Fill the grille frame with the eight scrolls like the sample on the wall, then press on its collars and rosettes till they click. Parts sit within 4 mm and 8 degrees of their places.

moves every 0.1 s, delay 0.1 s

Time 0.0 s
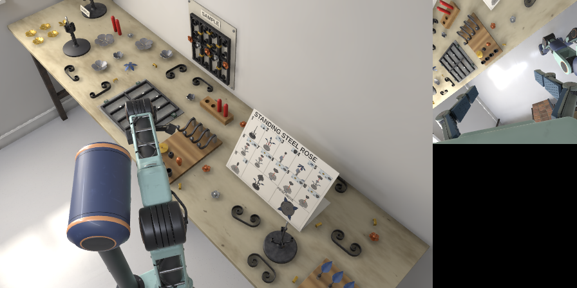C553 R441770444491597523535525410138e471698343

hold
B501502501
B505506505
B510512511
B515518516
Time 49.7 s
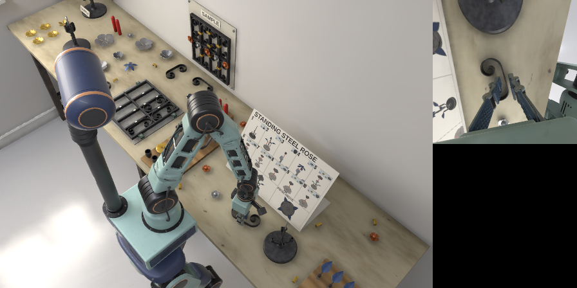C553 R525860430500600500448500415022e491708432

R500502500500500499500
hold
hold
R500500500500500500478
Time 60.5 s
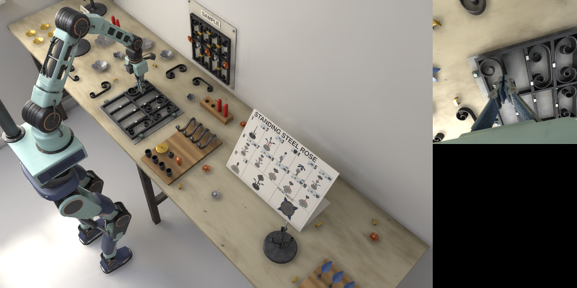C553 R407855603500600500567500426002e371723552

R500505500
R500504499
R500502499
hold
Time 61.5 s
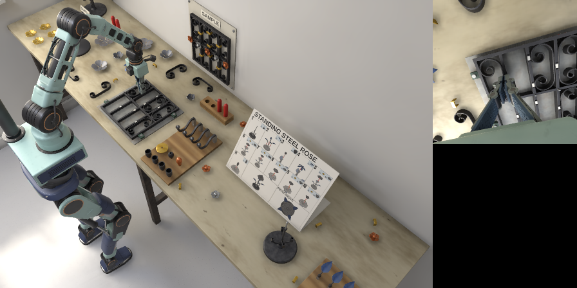C553 R407857603500600500567500426003e372725553

hold
hold
hold
R501491501500500500506
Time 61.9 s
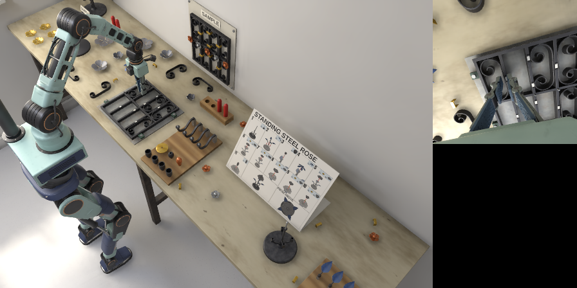C553 R407857603500600500567500426014e372725553

R504482505500500499508
R513476517502501498500
R522477529504501496500
R529483538505501495500
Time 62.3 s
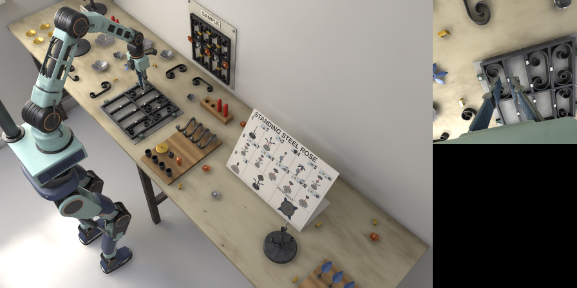C553 R412848610503600502566500425022e371723552

R533489544505501494500
R536494548505501494500
R536499547506501493500
R536505546506502493500
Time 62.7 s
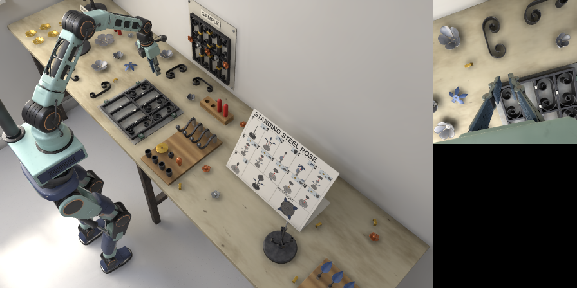C553 R425844627510599508565500424022e374730557

R535510545506502493500
R530517540506501494500
R524522531505500495500
R515522518503500496500
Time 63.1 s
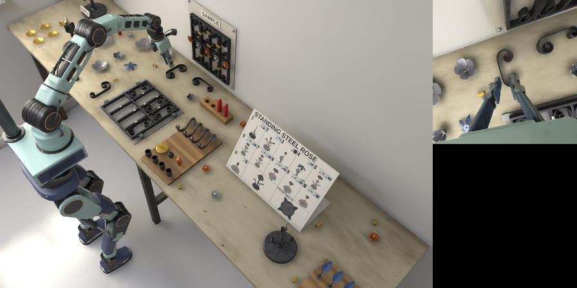C553 R438849645519597515564500423022e379746567

R506518507
R501510502502500499500
hold
hold
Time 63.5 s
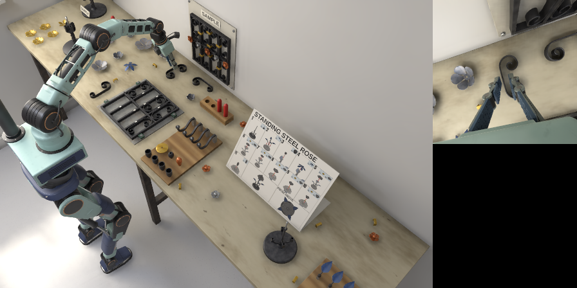C553 R441856648521596517564500423022e380754570

hold
hold
R498502502
R496505504
R496508504
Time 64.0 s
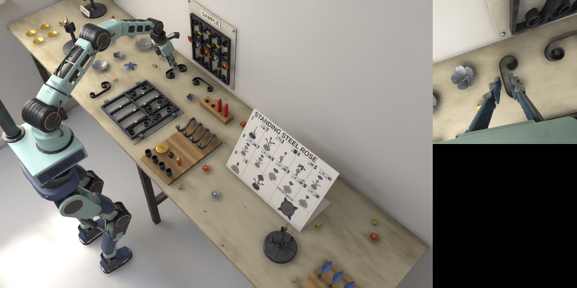C553 R441856648521596518564500423022e380754570

R499508502
R500507500
R500505499
hold
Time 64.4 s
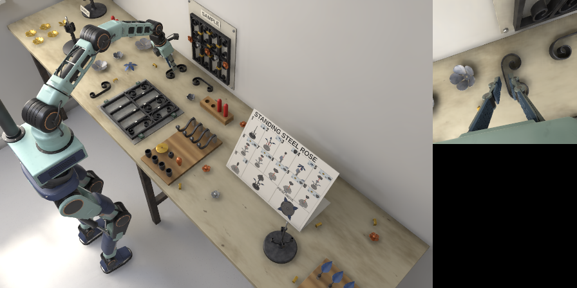C553 R440859649521596518564500423022e380756571

hold
R500500500500500500478
hold
hold
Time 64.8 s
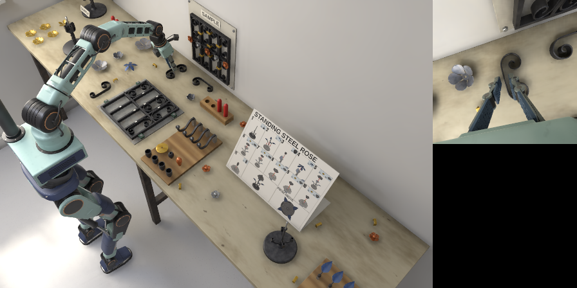C553 R440860649521596518564500423015e380756571

hold
hold
hold
hold
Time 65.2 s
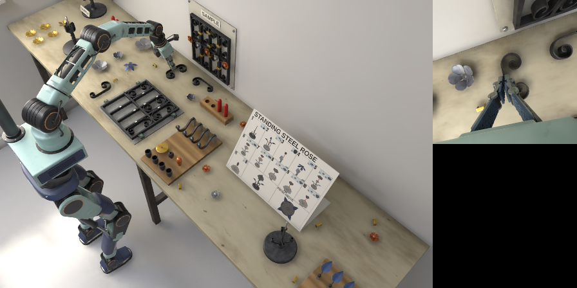C553 R440860649521596518564500423002e380756571

hold
R499490499
R497481495
R489472482
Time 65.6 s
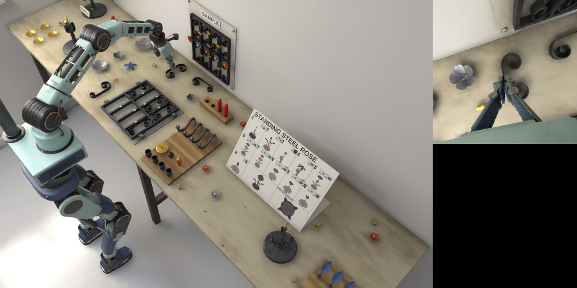C553 R439856648521596518564500423002e379753570

R479472468
R472474458500499500500
R469482453499498500500
R468489450
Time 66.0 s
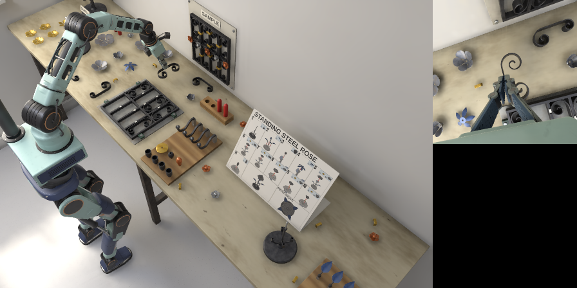C553 R430847634522596519565500424002e374735562

R468493450498499501500
R467498449
R467503451499499501500
R471510457
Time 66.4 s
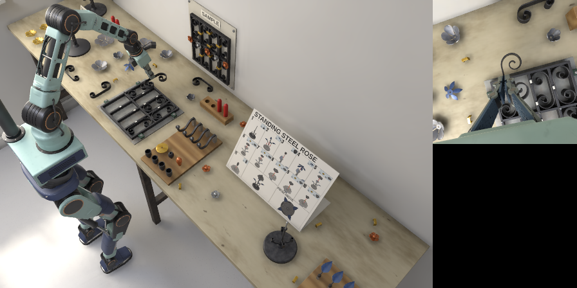C553 R416844613521596519566500425002e365719550

R477517464499499500500
R486520478
R494518491
R499510498
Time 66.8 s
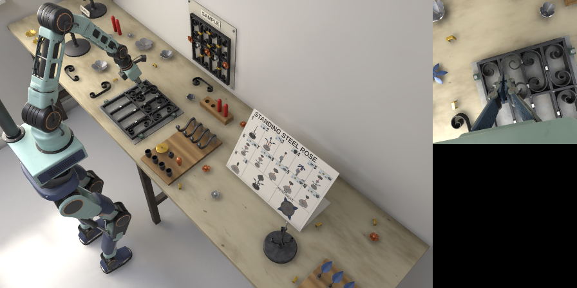C553 R408852600521596519567500426002e361715546

R500503500
hold
hold
hold
R500501500
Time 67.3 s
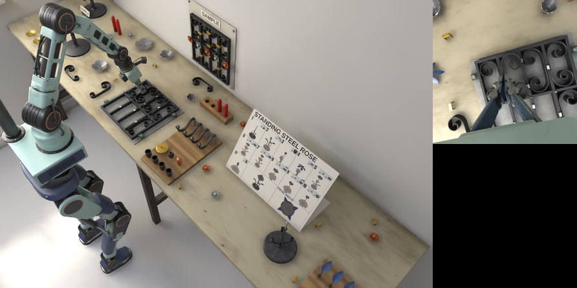C553 R408853600521596518567500426002e362715546

R500503501
R500504501
R500504501
R500504500
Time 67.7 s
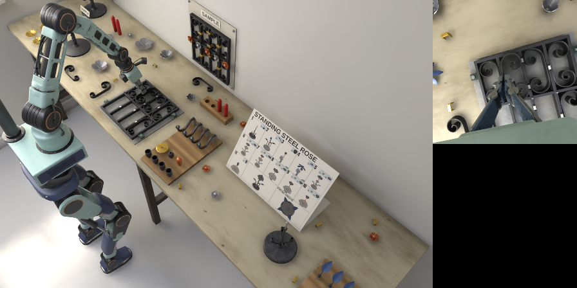C553 R408855600521596518567500426002e362716547

R500503500
R500502500
R500502500
hold
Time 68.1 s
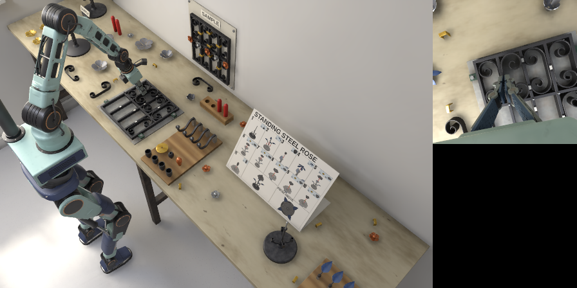C553 R408856600521596518567500426002e363717548

hold
hold
R500500500500500500510
R500500500500500500508
hold
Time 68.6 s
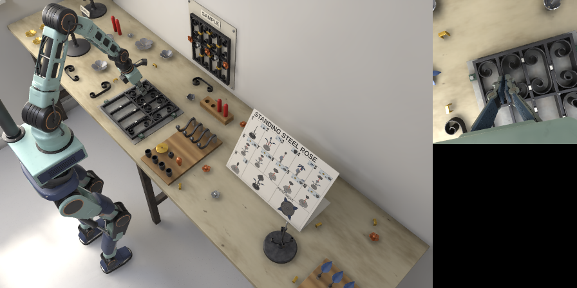C553 R408856600521596518567500425014e363717548

hold
hold
hold
R502491501499499500506
R507482502499496500508
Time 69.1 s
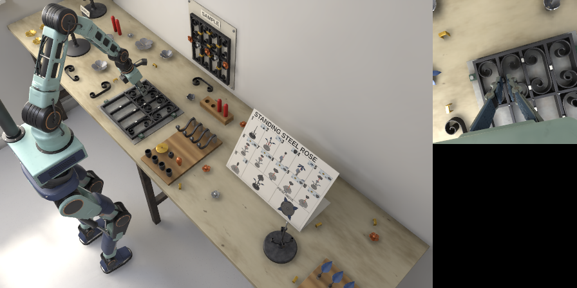C553 R408856600521596518567500425014e363717548

R523477507496486501500
R540478511492475502500
R553483515490468501500
R557489516490465499500
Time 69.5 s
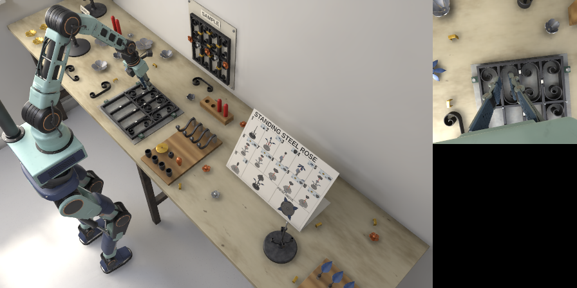C553 R417847603516597516581496441022e370716543

R559493517489463498500
R560497517489463496500
R561500518491463494500
R560502518492463492500
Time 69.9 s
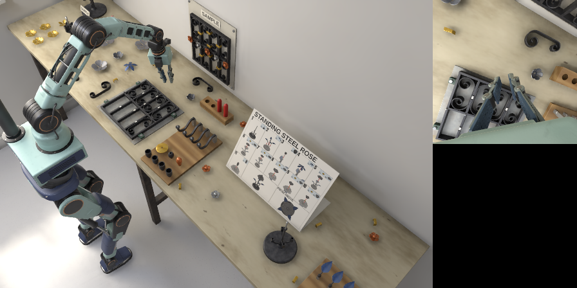C553 R442844610512599506599488492022e388730545

R560505518493463491500
R559509519494463490500
R552515516496467490500
R543519514498473491500
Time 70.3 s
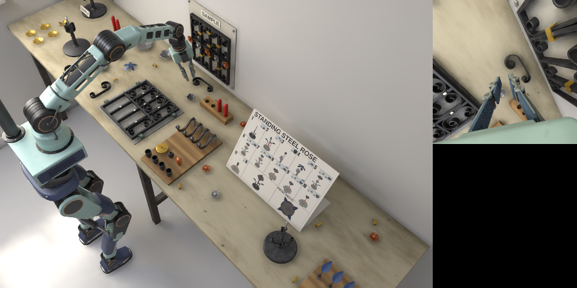C553 R468846617521598503586480547022e400751551

R528520510500483493500
R513518507501492496500
R503510504
hold
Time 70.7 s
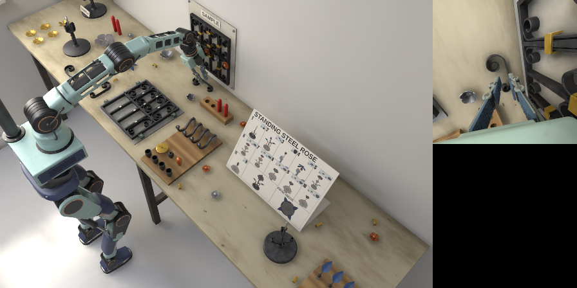C553 R481855621527596508568475569022e405765553

R500499501500500499500
R500499501
hold
hold
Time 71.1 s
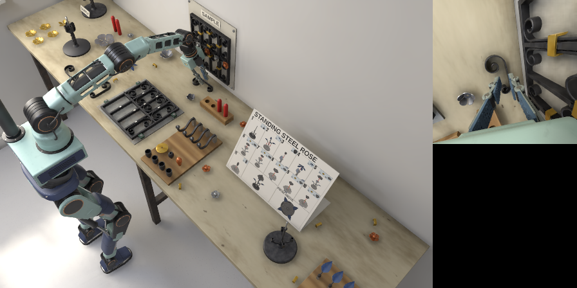C553 R481855621528596508568475569022e404765553

hold
R502501503
R504503506
R504505505
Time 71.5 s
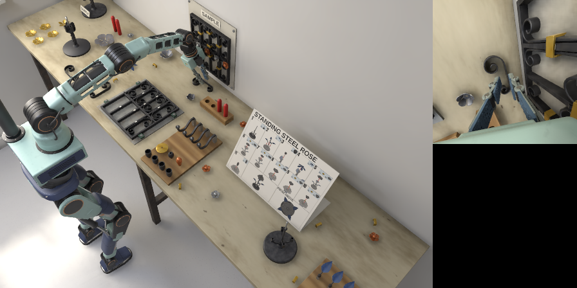C553 R482855622528596508568474569022e404766553

R502506503
R501508501
R500510500
R500508500
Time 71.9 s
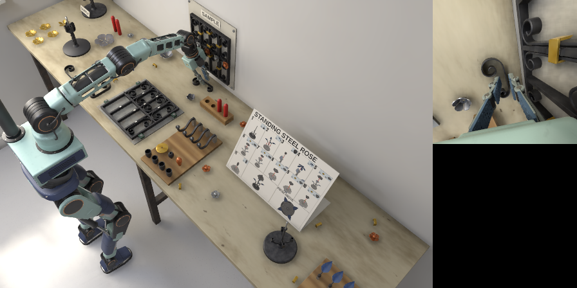C553 R482859623528596508568475569022e404771555

R500505500
hold
hold
R500500500500500500478
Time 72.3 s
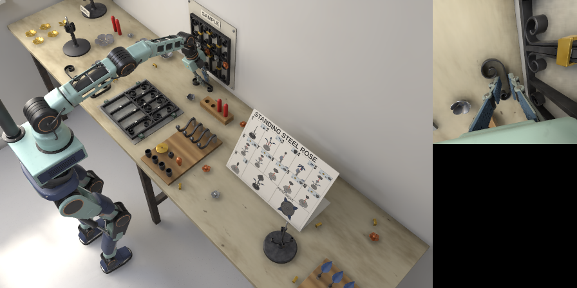C553 R482860623528596508568475569022e405772555

hold
hold
hold
hold
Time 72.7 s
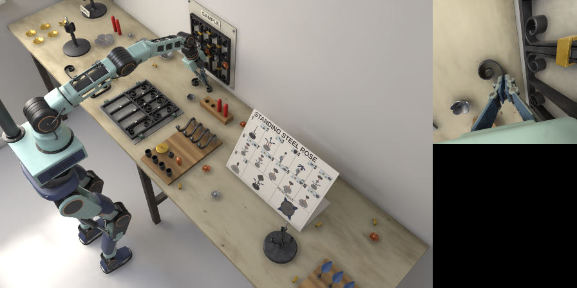C553 R482860623528596508568474569003e405772555

hold
hold
hold
R499490499
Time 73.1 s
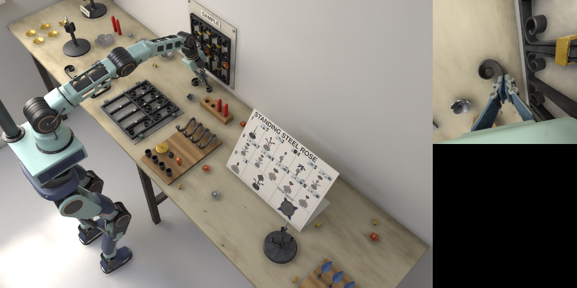C553 R482860623528596508568475569002e405772555

R497478497500502500500
R487466489499509501500
R474461478498516502500
R463464469497521503500
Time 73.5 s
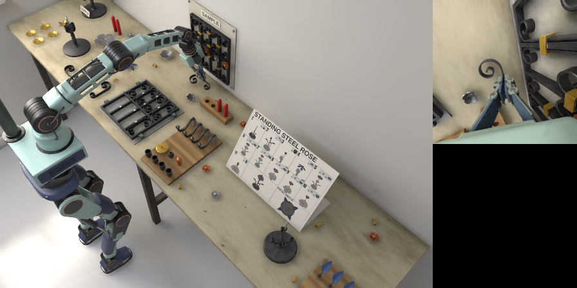C553 R477848618528596503576476560002e401756552

R457472463497526504500
R454481461497528505500
R452486460498529505500
R451490459498529505500
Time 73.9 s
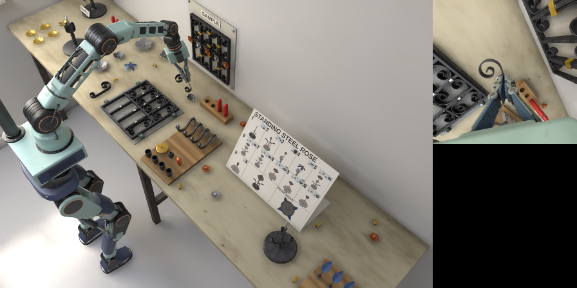C553 R457839602521597492595482526002e391734547

R451493459498529506500
R451497459499530506500
R450499459500530506500
R449501458500530506500
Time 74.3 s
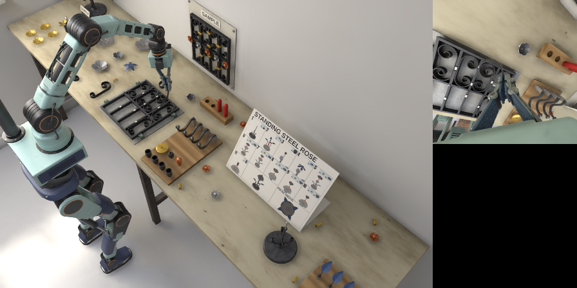C553 R436838584509599485598489483002e381721540

R449503459500530506500
R451507460501530505500
R453510461502529504500
R457515465502526504500
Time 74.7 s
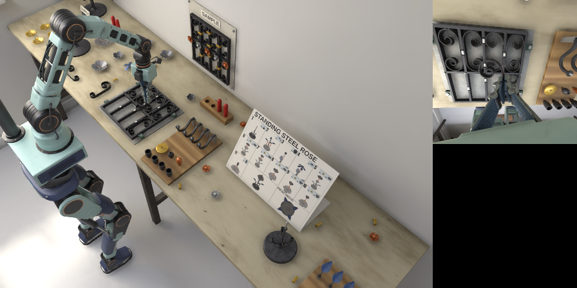C553 R417840569497599486585495447002e374713533

R463519470501522504500
R476520481501514503500
R489517491501506502500
R497510497500502501500
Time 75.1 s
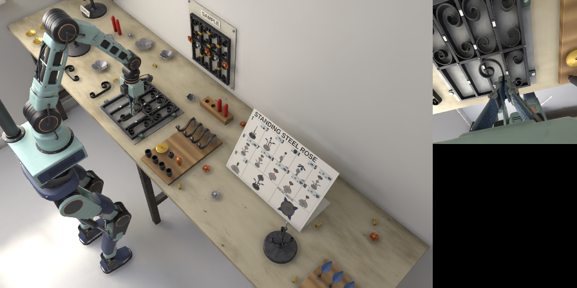C553 R404848558490599491567500426002e370709528

hold
hold
hold
hold
R501510500
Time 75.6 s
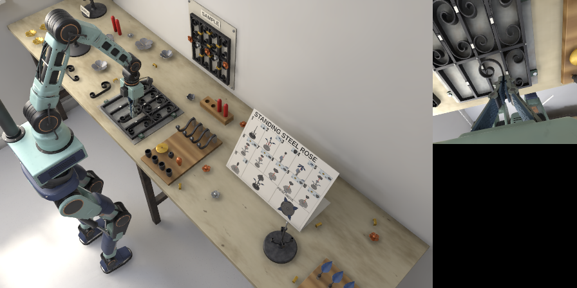C553 R404850558489599491567500426002e372710529

R501518499
R501515499
R501507499
R500503500
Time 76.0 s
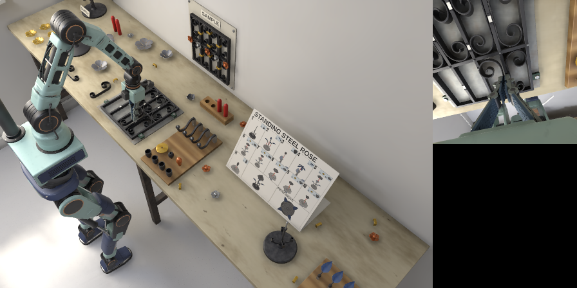C553 R404855558489599490567500426002e375713531

R500503500
R500503500
R500502500
hold
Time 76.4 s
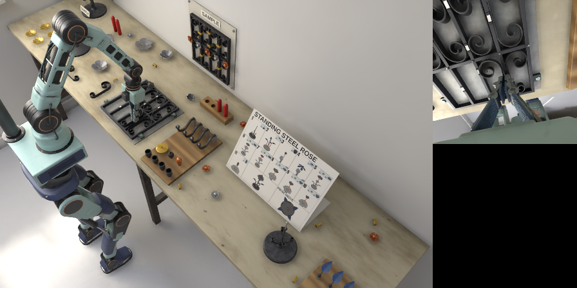C553 R404857557489599491567500426002e376714532

hold
hold
R500500500500499500510
R500500500500499500508
R500500500500500500500
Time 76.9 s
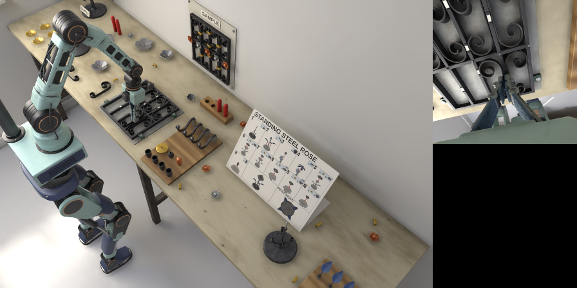C553 R404857558490599491567500426013e376714532

hold
hold
hold
R498490502500500500506
R494479507500500500508
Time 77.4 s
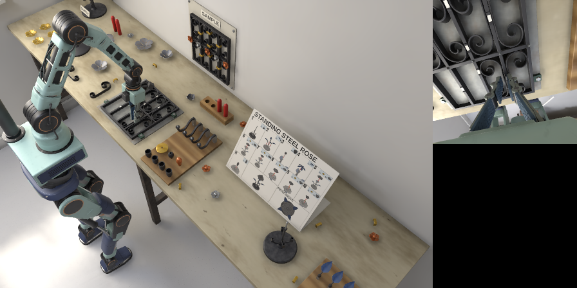C553 R404856558489599490567500426014e375713532

R480475521501500499500
R467477535502499498500
R458483544502499497500
R455490546502499497500
